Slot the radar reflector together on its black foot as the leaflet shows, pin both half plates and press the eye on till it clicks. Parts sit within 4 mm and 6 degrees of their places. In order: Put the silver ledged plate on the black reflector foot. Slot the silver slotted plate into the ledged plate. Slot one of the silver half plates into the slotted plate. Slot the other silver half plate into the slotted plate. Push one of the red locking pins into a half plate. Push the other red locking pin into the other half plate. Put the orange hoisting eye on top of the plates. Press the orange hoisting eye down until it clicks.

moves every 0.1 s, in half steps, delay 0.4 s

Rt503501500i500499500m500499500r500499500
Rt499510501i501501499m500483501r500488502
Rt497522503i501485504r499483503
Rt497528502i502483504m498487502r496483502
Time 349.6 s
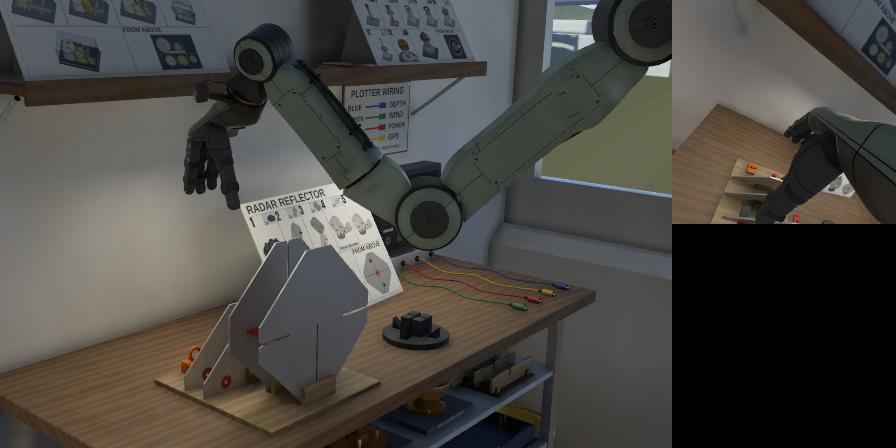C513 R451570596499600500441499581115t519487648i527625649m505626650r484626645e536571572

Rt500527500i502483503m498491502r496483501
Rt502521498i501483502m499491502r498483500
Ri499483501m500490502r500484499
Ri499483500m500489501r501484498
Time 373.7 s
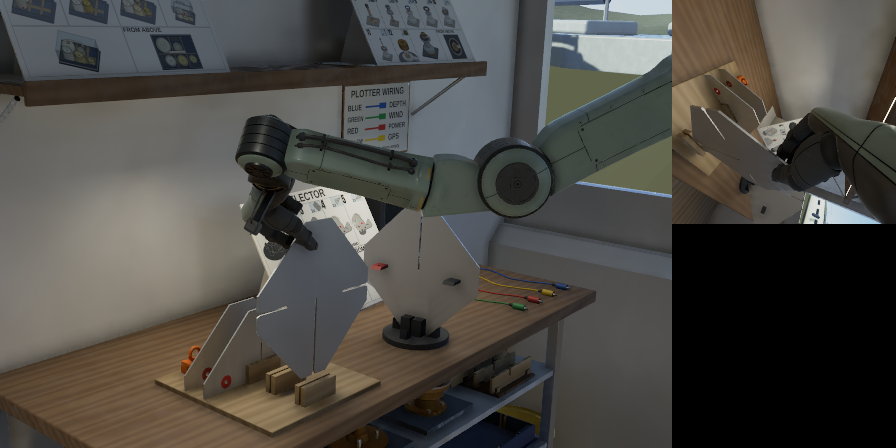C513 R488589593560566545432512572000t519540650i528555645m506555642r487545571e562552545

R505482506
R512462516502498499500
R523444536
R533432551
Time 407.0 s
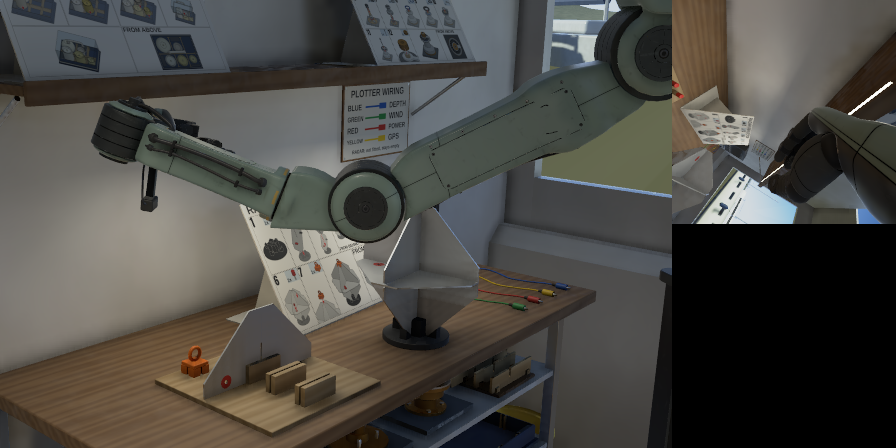C513 R451556601575517564434505575021t520527649i527567650m506567650r487545571e512559537

R500540500e500540500
R500540500e500540500
R500538500e500540500
R500538500e500540500
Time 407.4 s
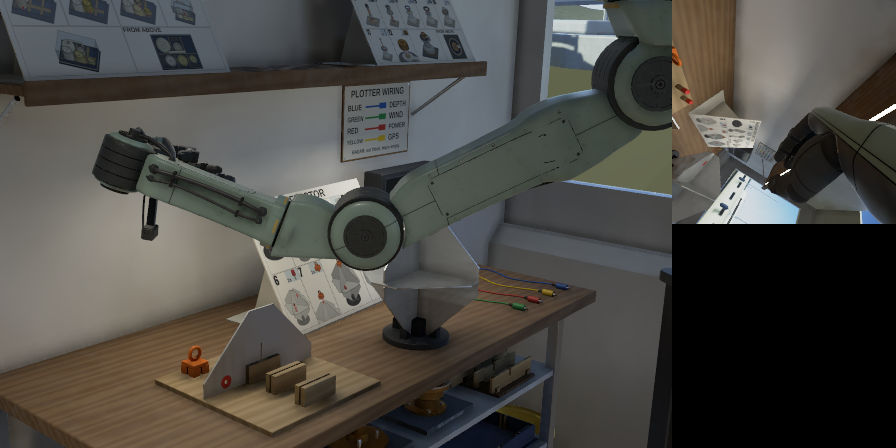C513 R451566601575517564434505575021t520527649i527567650m506567650r487545571e512569537

R500540500e500540500
R502540499e500540500
R502538499e500540500
R500538500e500538500
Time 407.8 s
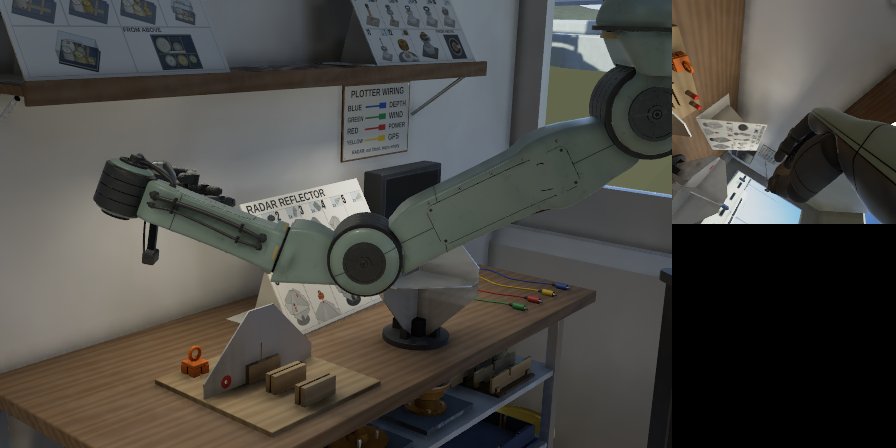C513 R451575601575517564434505575021t520527649i527567650m506567650r487545571e512578537

R500538500e500538500
R500536500e500538500
R500538500e500538500
R500538500e500538500
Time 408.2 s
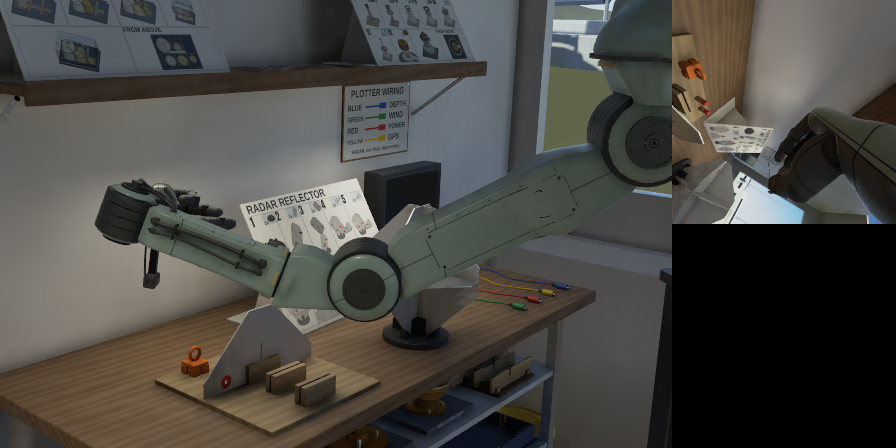C513 R451584601575517564434505575021t520527649i527567650m506567650r487545571e512587537

R500538500e500538500
R500536500e500538500
R499538498e500540500
R499542498e500542500
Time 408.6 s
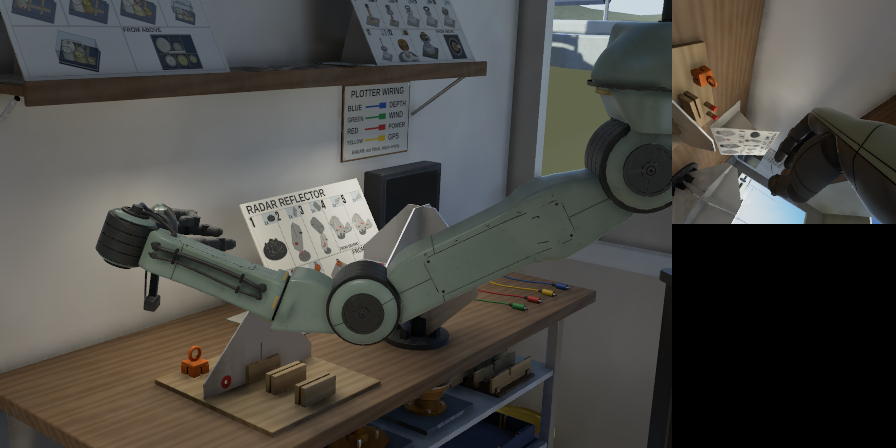C513 R451593601575517564434505575021t520527649i527567650m506567650r487545571e512595537

R500544500e500542500
R500540500e500540500
R500538500e500540500
R502540499e500542500
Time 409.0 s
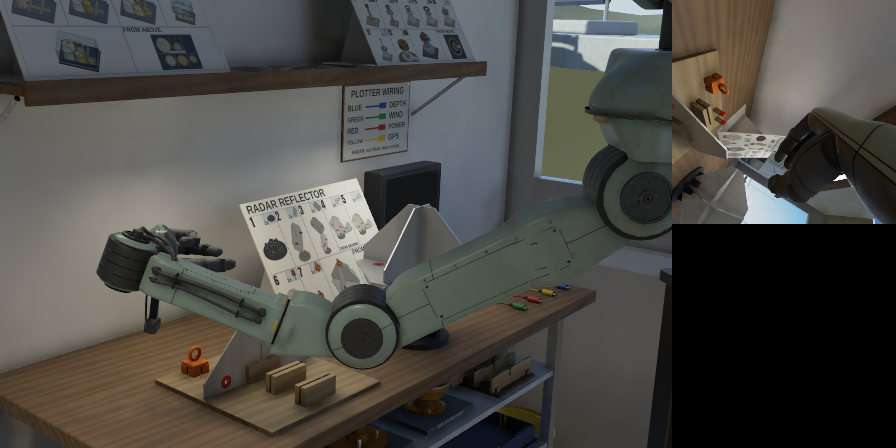C513 R451602601575517564434505575021t520527649i527567650m506567650r487545571e512604537

R502542499e500542500
R500542500e500540500
R500538500e500538500
R500536500e500538500
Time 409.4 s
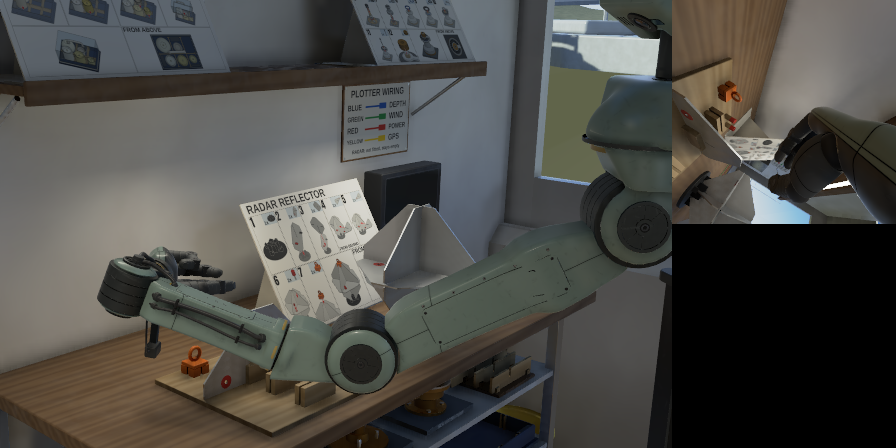C513 R451611601575517564434505575021t520527649i527567650m506567650r487545571e512613537

R500538500e500538500
R500538500e500538500
R500536500e500538500
R500536500e500538500
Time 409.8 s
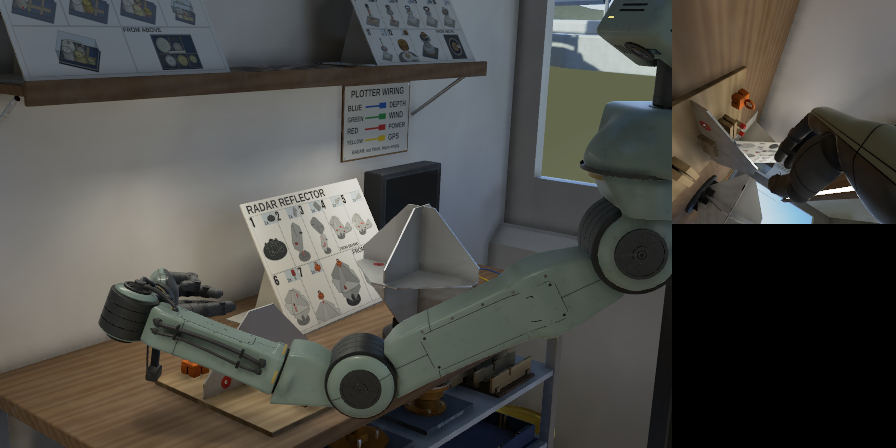C513 R451620601575517564434505575021t520527649i527567650m506567650r487545571e512623537

R500532500e498538501
R500524500e498534501
R500516500e500522500
R500510500e500510500
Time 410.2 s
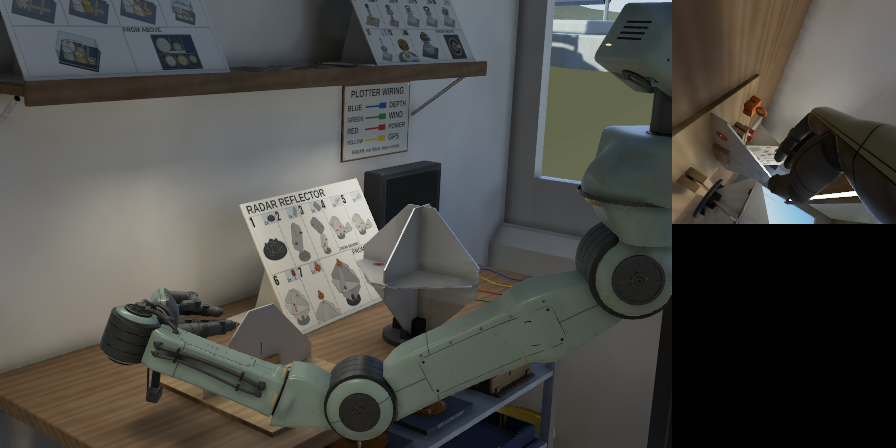C513 R451628601575517564434505575021t520527649i527567650m506567650r487545571e512631537

hold
hold
R503502501
R510510511
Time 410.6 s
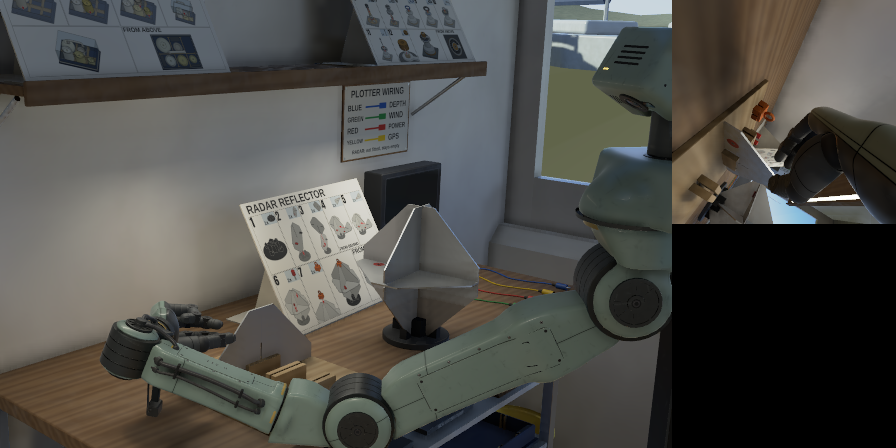C513 R451633601575517564434505575021t520527649i527567650m506567650r487545571e512638537

R518516520501502502500
R526522528
R530524535
R530526537
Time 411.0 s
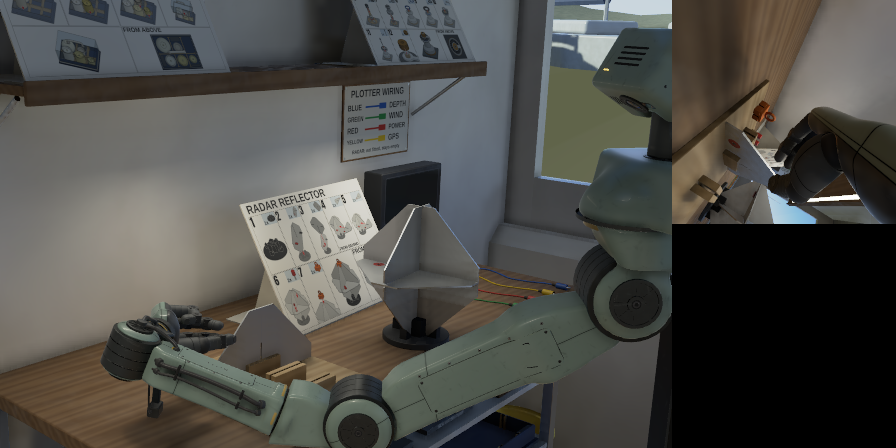C513 R452634602575517564434505575021t520527649i527567650m506567650r487545571e512639537

R529522533
R523518525
R517512517
R508506507
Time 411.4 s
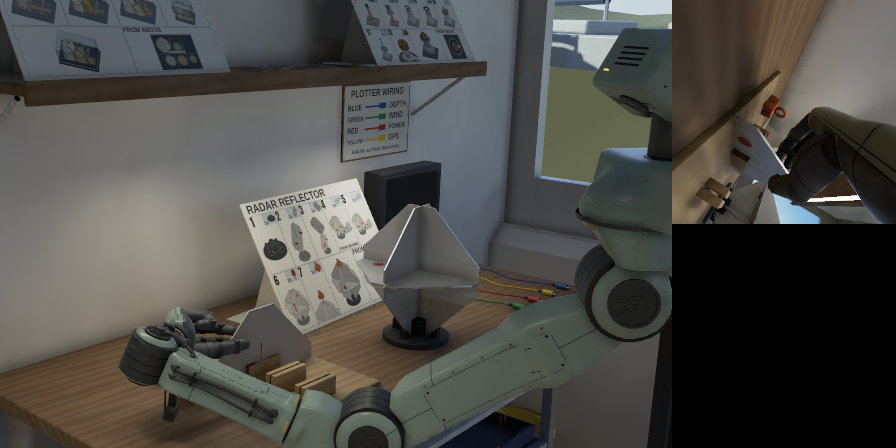C513 R457639609575518564435504576021t520527649i527567650m506567650r487545571e516645540

hold
hold
hold
Rt500517500i500490496m501486492
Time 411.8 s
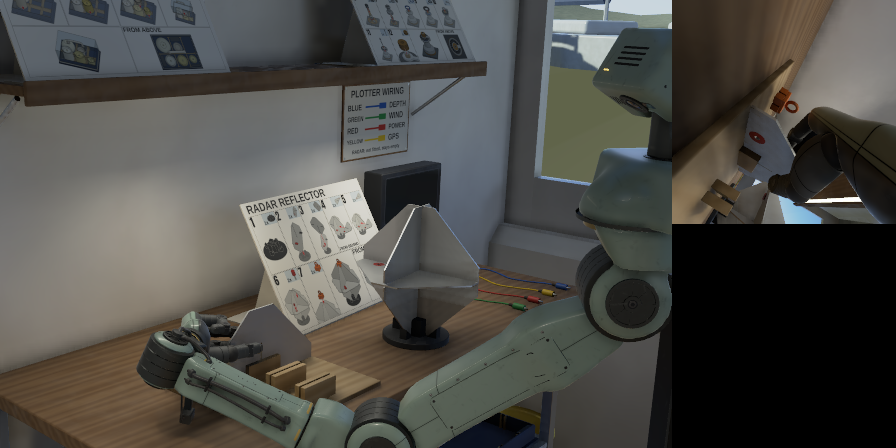C513 R462642614575517564435504576021t520527649i527567650m506567650r487545571e520650543

Rt500518500i500487495
Rt500520499i499486494m501486492
Rt501516497i499491495m500487490
Rt502525493i499489494m500487490
R500500500t503533488i499489494
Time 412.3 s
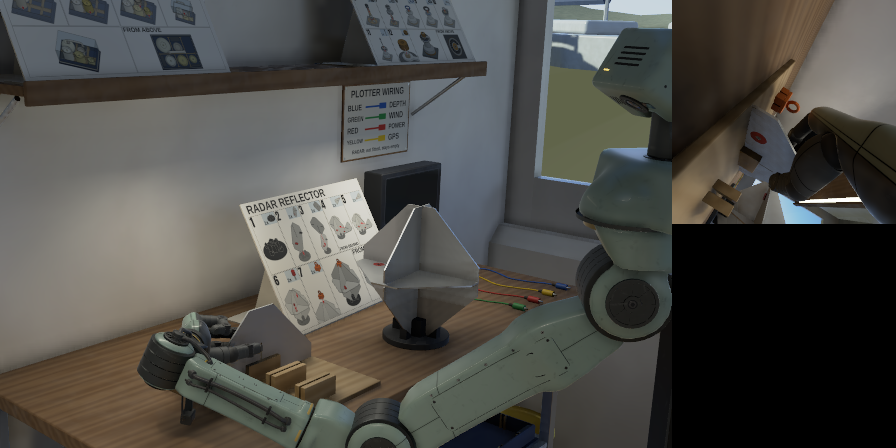C513 R462642613575517564435504576007t520534649i528562648m506560646r487545571e520651543

Rt503535486
Rt502537485
Rt502538484m501488492
Rt502538483
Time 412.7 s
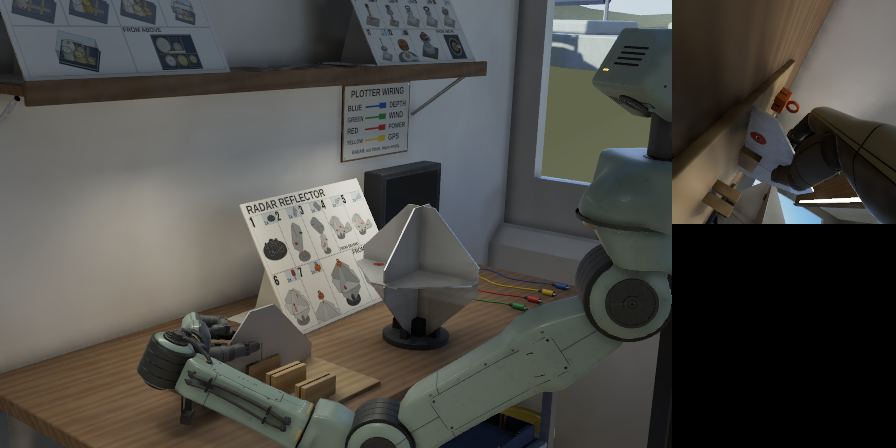C513 R462642614575517564435504576000t519539650i529556645m506555643r487545571e520650543

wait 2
R498482501
R500464500
R500450500
R500446500500500500500
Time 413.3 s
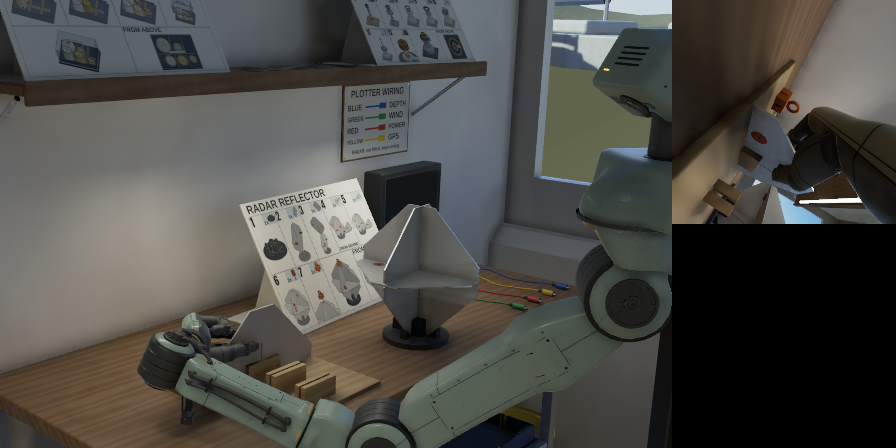C513 R462642613575517564435504576000t519541650i528556645m506556643r487545571e520651543

R500450500
R500460500
R500472500
R500482500
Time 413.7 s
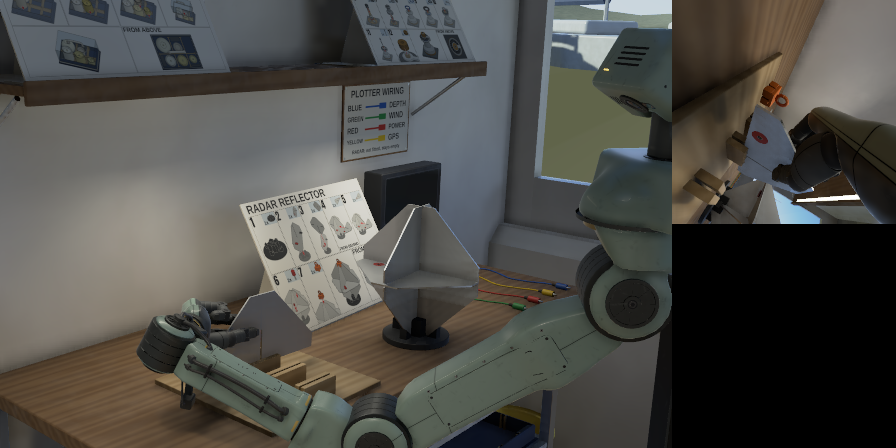C513 R462634613575518564435505576000t519541650i528556646m506556643r487545571e519649543

hold
R502498499
hold
hold
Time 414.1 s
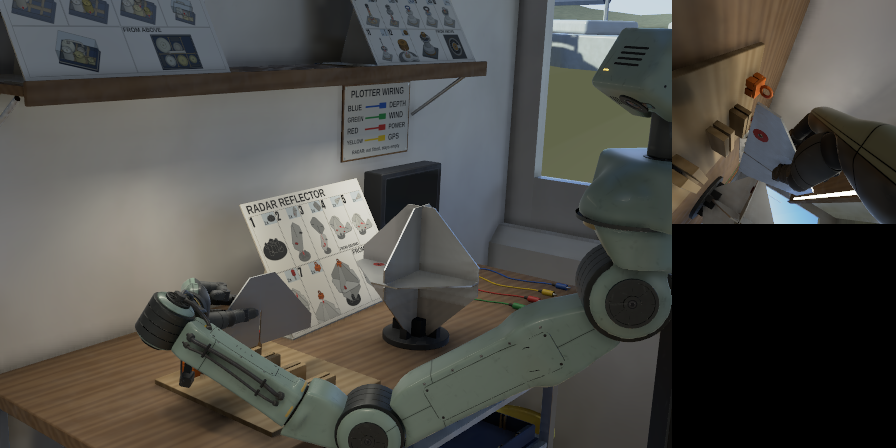C513 R462626614575518564435505576000t519541650i528557646m506556643r487545571e517645544

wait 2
R506484508499498503500
R516466519496494506500
R531454538495490513500
R545446554493486519500
R555444565490484522500
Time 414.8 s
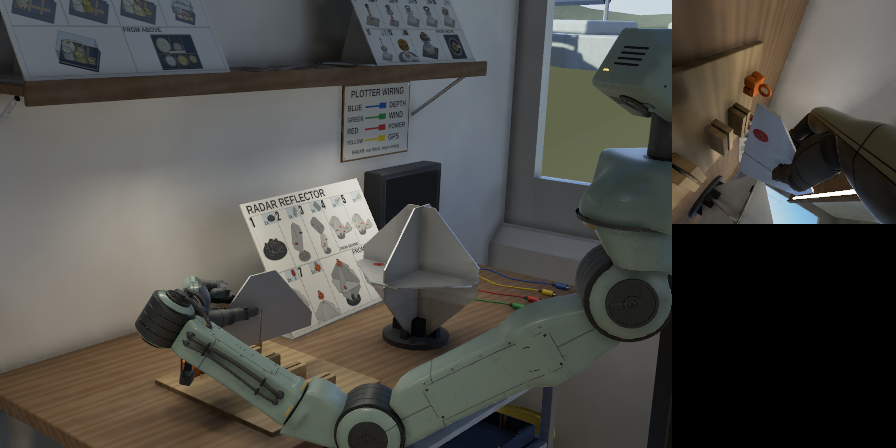C513 R462626614575518564435504576000t519541650i528557646m506556643r487545571e517645544

R556446569491482524500
R560448571491482524500
R561448573492482526500
R563450572492484526500
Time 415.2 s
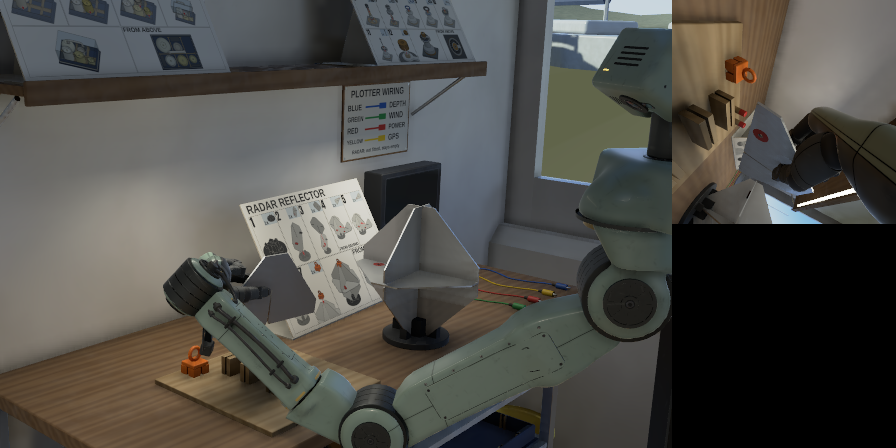C513 R469616624566530569428500569000t519541650i528557646m506556643r487545571e520648551

R563452572490484527500
R563454574490482527500
R566456575492482526500
R568458574493484528500
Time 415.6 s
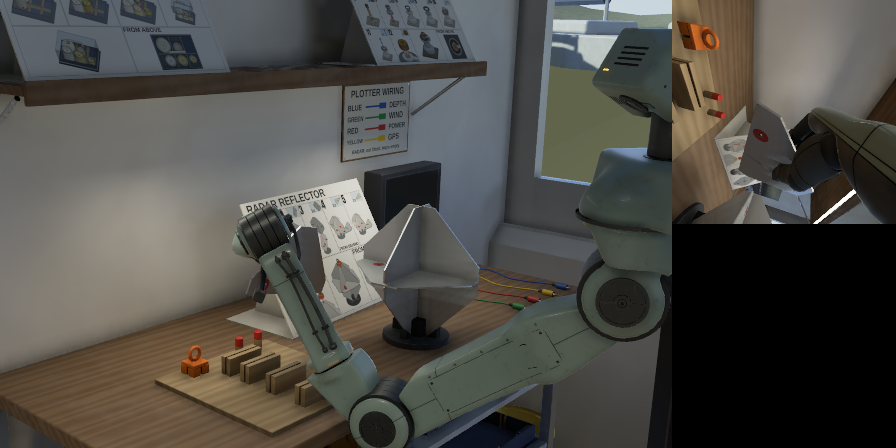C513 R480606638550545574420491560000t519541650i528557646m506556643r487545571e524649561

R568460574493484528500
R569462576493484528500
R570464575491484528500
R572466574492484530500
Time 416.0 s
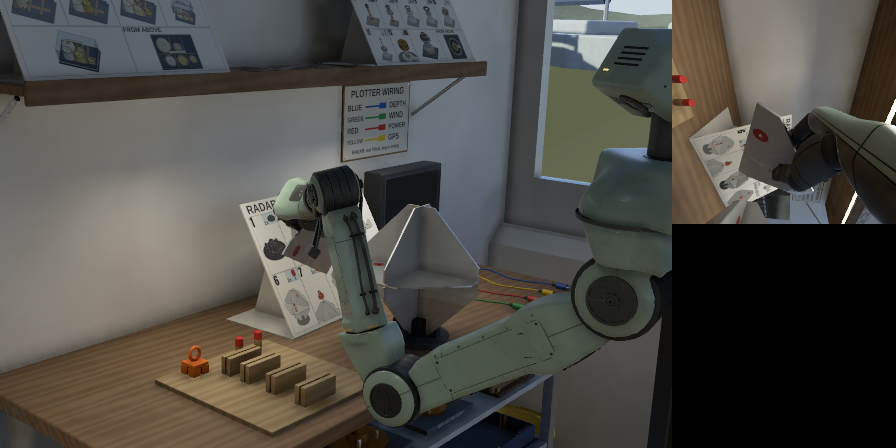C513 R493597655530558576416478550000t519541650i528557646m506556643r487545571e531645580

R572470574494484529500
R575474575494484529500
R577478575495484531500
R579484574495484531500
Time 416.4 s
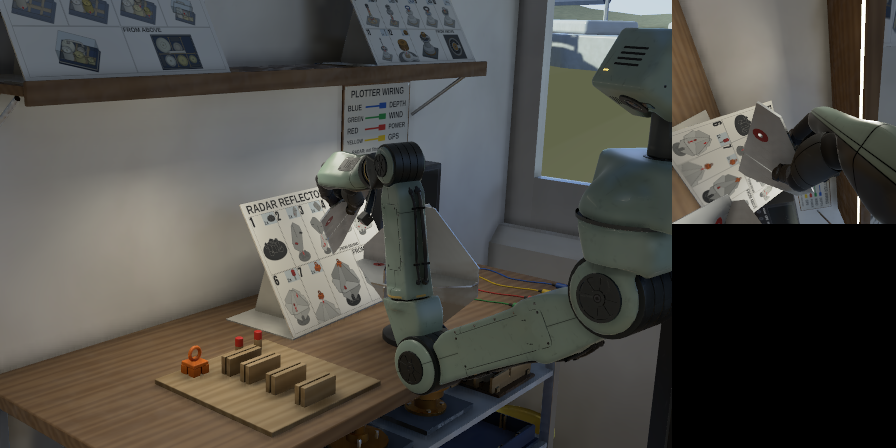C513 R509588673504567574417461540000t519541650i528557646m506556643r487545571e552640605

R580490573495484531500
R582496572496486533500
R586504570497486532500
R586516566499484531500
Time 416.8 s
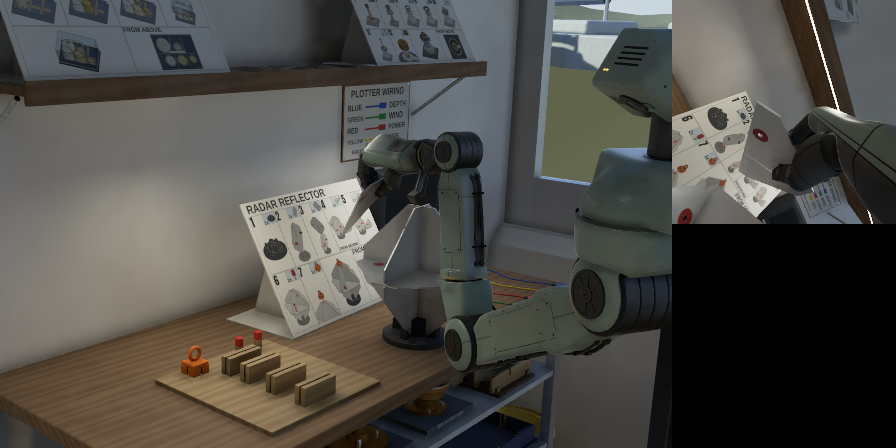C513 R523583688483569571422447533000t519541650i528557646m506556643r487545571e569638615

R587524563499484531500
R588534556501486530500
R587542550503488530500
R584552542503486530500
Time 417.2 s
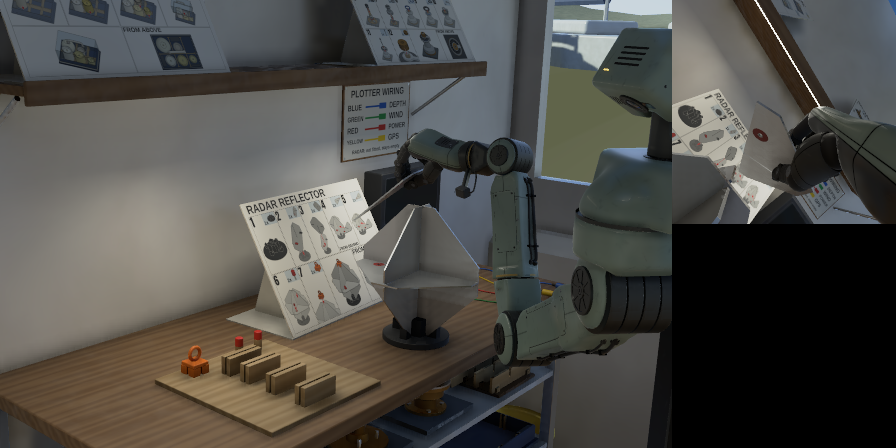C513 R540581703459564565433431527000t519541650i528557646m506556643r487545571e591639620

R580558538503486530500
R575566529505488529500
R567570520505488529500
R557576509505486529500
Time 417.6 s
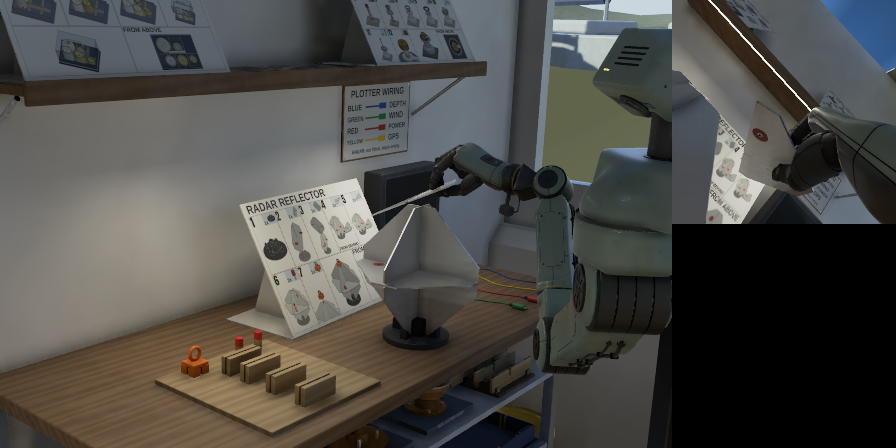C513 R559588716439553559448417519000t519541650i528557646m506556643r487545571e608641618

R548580499506486526500
R535576490504488522500
R520564482502490519500
R507546481502492514500
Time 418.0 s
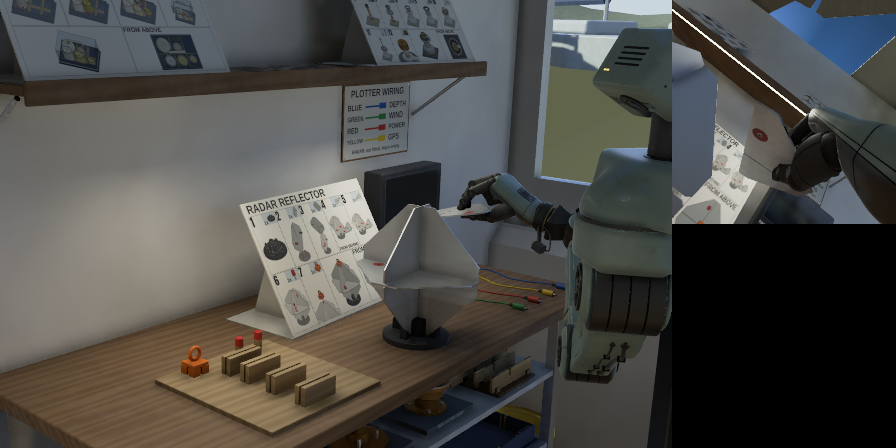C513 R575602722423535553466407512000t519541650i528557646m506556643r487545571e617644615

R500528485502494508500
R497516488500496504500
R498510492
R499506494499498503500
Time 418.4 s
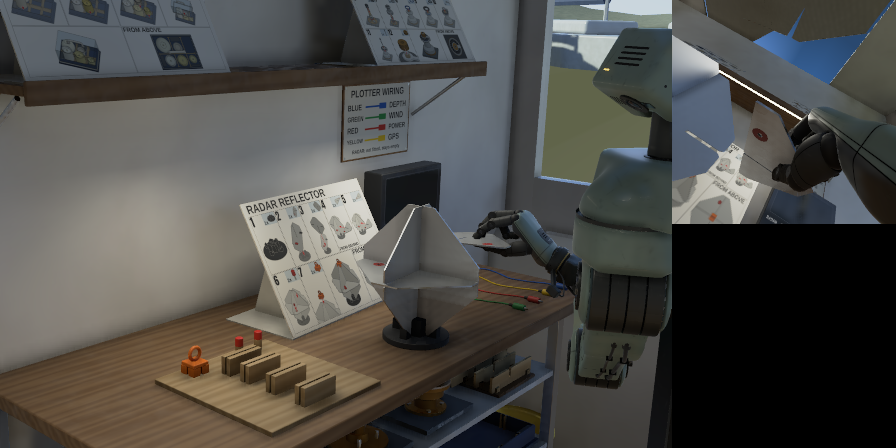C513 R583618720413518546483402507000t519541650i528557646m506556643r487545571e620646613

hold
R499502498
hold
hold
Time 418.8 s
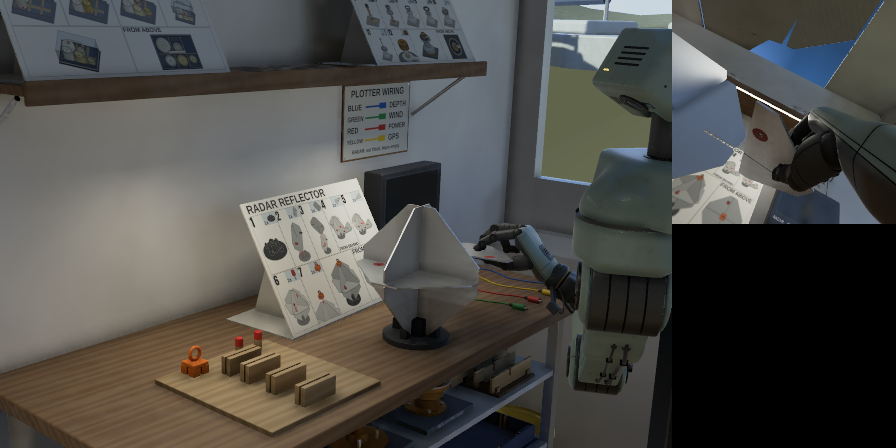C513 R583623718411514544487401506000t519541650i528557646m506556643r487545571e620647612

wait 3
R501496497
hold
hold
R500498500504496500500
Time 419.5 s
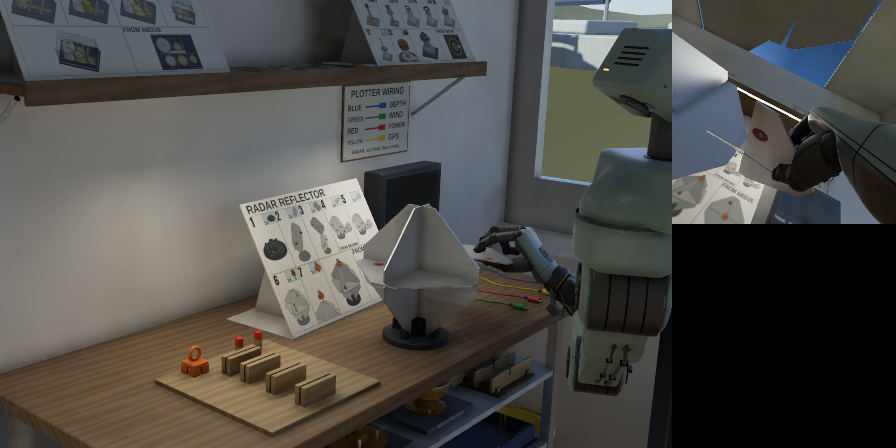C513 R583624717411513543488401506000t519541650i528557646m506556643r487545571e620648612

R499498498509494500500
R499496498508496498500
R499496498505498497500
R501498497504498500500
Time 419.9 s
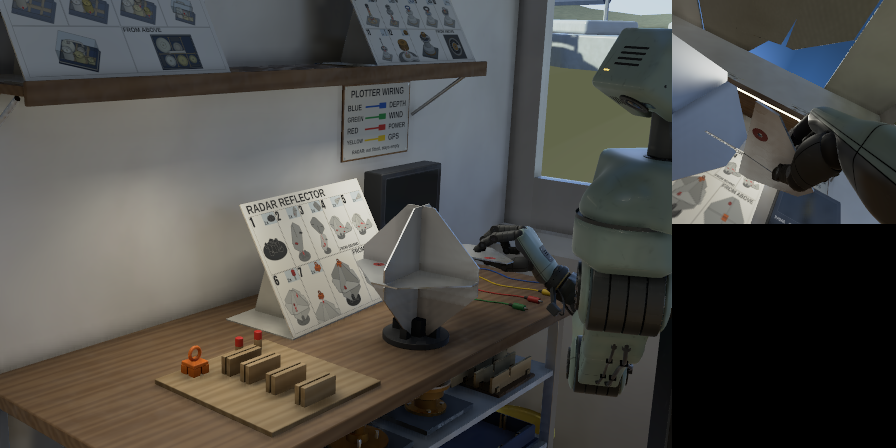C513 R583623717411513543488401505000t519541650i528557646m506556643r487545571e620648612

hold
R500498500
hold
hold
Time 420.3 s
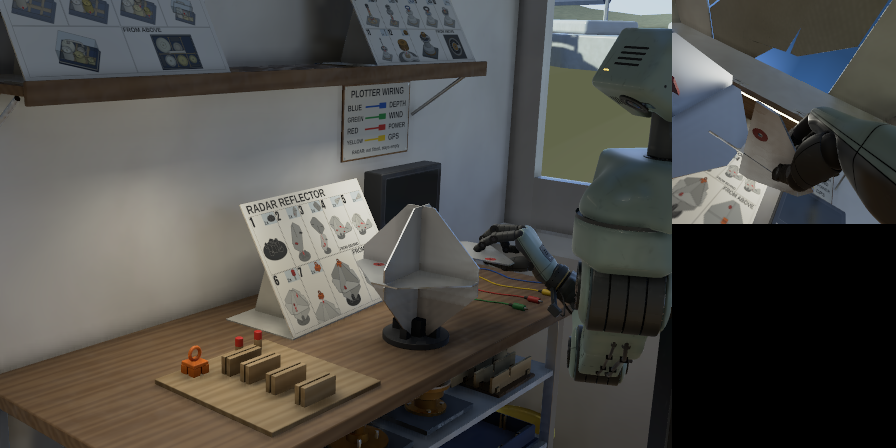C513 R583623717410512541487401500000t519541650i528557646m506556643r487545571e620644615

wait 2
R500500500499498498500
R496500497
R494500492500500500500
R488500484
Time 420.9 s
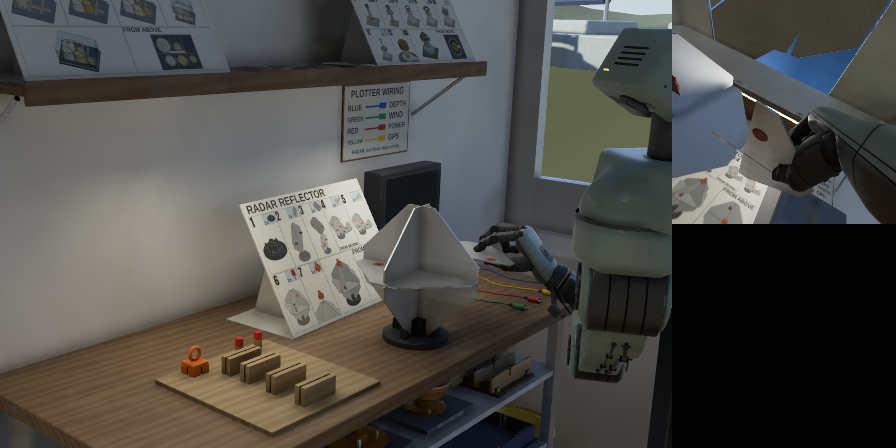C513 R583623717409511541487401499000t519541650i528557646m506556643r487545571e620643615

R484498475
R481498469
R478498468
R475498465
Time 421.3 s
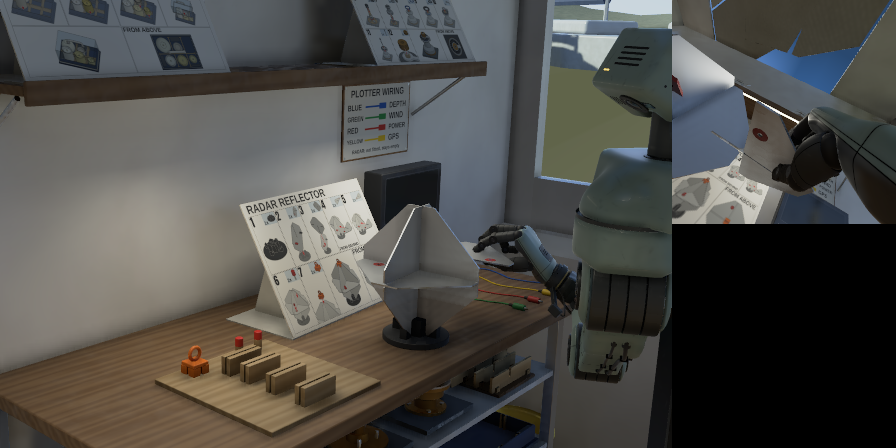C513 R582623716409512540486401499000t519541650i528557646m506556643r487545571e620644615

R474498464
R477498464
R477498464
R478498466
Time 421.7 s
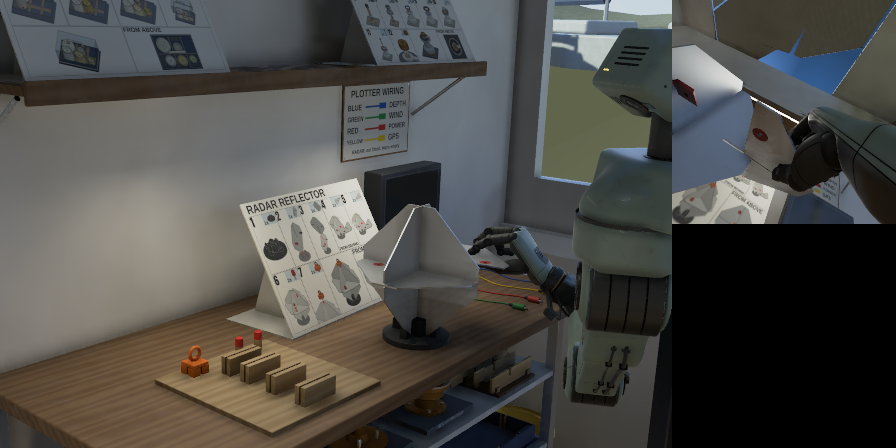C513 R577623709409513540486401500000t519541650i528557646m506556643r487545571e616655606

R478498468
R478498468
R478500468
R478498468
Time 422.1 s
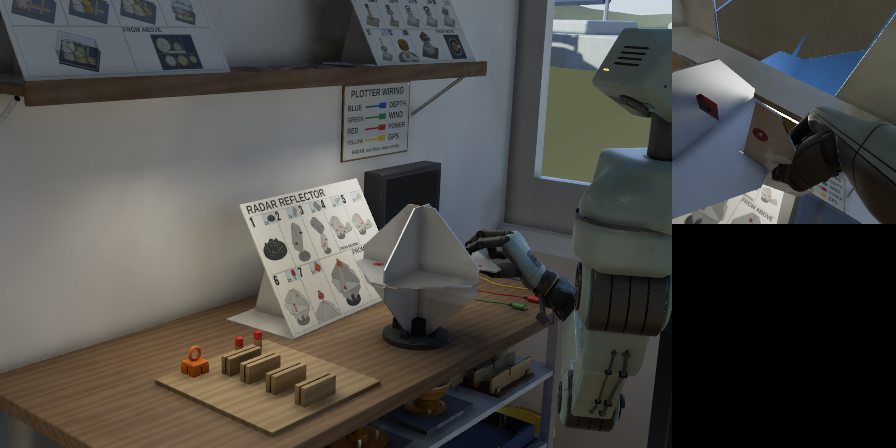C513 R573623702409513541486401500000t519541650i528557646m506556643r487545571e614661601

R479498470
R480498472
R483500473
R487500482
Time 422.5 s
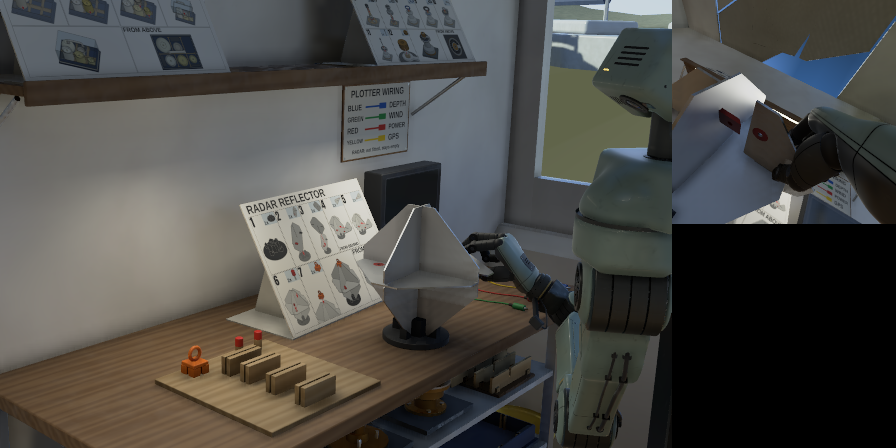C513 R567623694409513540486401500000t519541650i528557646m506556643r487545571e611668593

R493498490
R497498495
hold
hold
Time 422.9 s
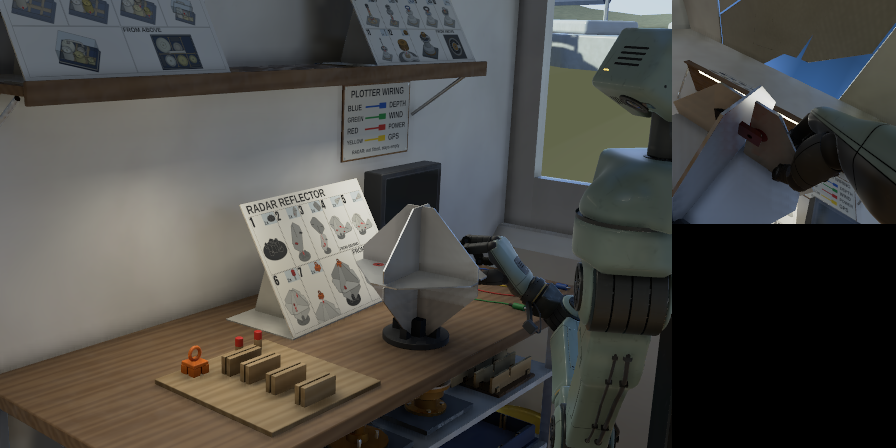C513 R563623688409512541486401499000t519541650i528557646m506556643r487545571e609672589

hold
Rt501488500i501509504m499511507
Rt503484500i501513505m498514508
Rt506484499i501516505m498515507
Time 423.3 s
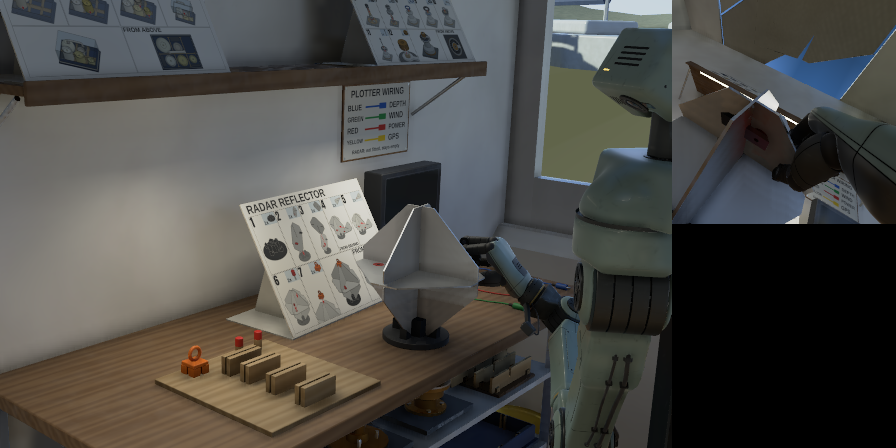C513 R562623688409512540486401499000t519541650i528557646m506556643r487545571e608672589

Rt504480499i500507502m499509504
Rt499493499i499499500m501500500
Rt496501500i499495499m501497499
Rt496507500
hold
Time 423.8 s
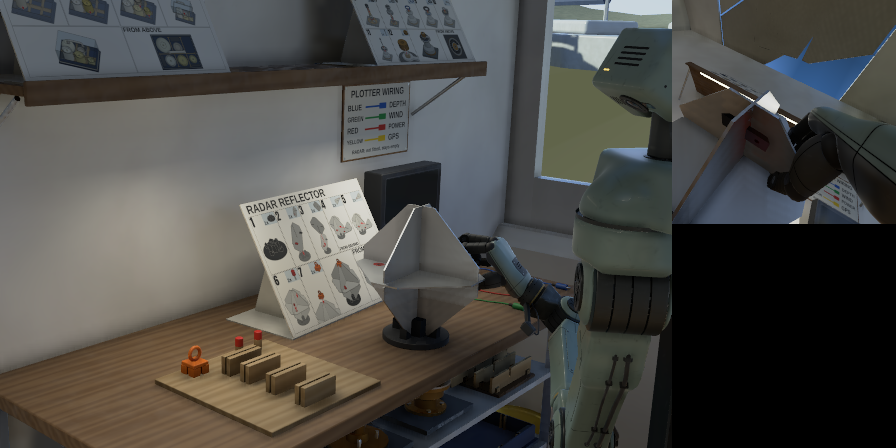C513 R562622688409512540487401499028t524524649i529572651m504570651r487545571e608672589

hold
R516500497
R537500494
R558500491
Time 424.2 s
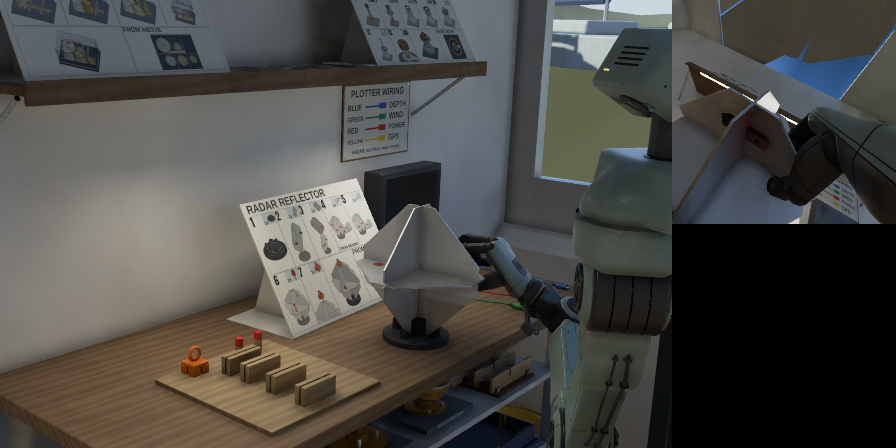C513 R562622688409512540487401499023t520525649i528567650m505568650r487545571e608672589

R566500491
R558498493
R542498496
R521500497
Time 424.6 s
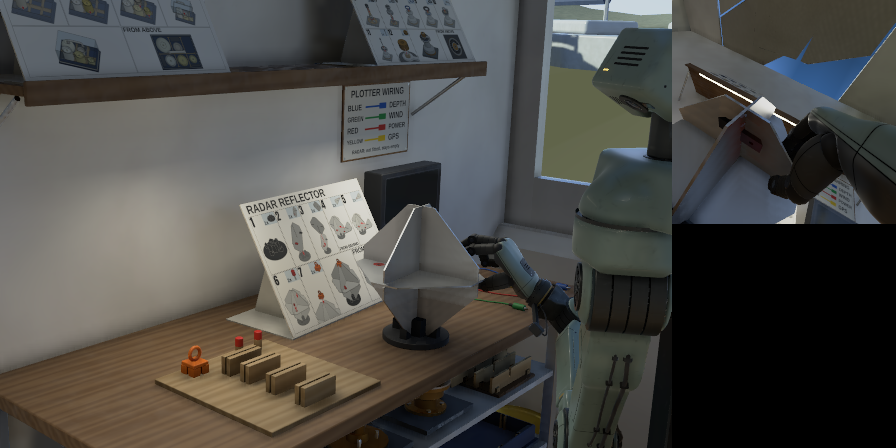C513 R568623687409512540487401499022t520526649i528567650m505568650r487545571e610672588

R506500499
hold
hold
hold
